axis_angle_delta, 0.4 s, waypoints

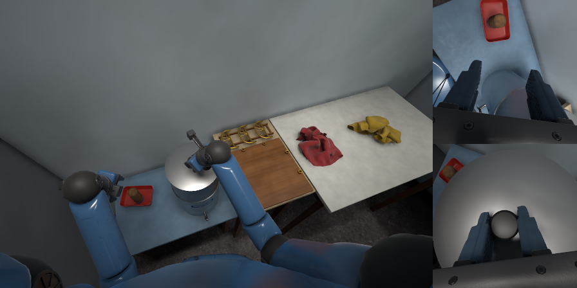R 495 73 392, 37 43 -82, 76 -65 0, 33. L 380 325 429, 37 13 -92, 90 -29 32, 58. Base. Camera 102 -4 1070, 57 -3 -82, -5 -100 0

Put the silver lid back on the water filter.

right position: 0.0 0.0 -0.7; rotation: -0.38 -0.51 -0.77 0.2; gripper: 2.2
left position: 0.0 0.0 0.0; rotation: 0.72 0.66 -0.22 0.1
base: 0.0 0.0 0.0
